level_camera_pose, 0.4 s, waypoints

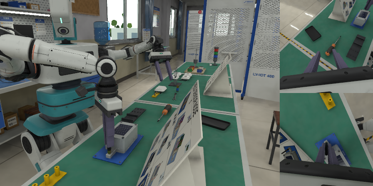R -102 362 616, 0 100 0, -48 0 88, 11. L 151 255 1130, 21 77 -61, -95 0 -32, 50. Base. Camera 427, 0 29 96, 100 -1 0
R474591404500600500452500588011 L538564532521577439405500468050 B500500500

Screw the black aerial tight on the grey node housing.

R475591404500600500452500588022
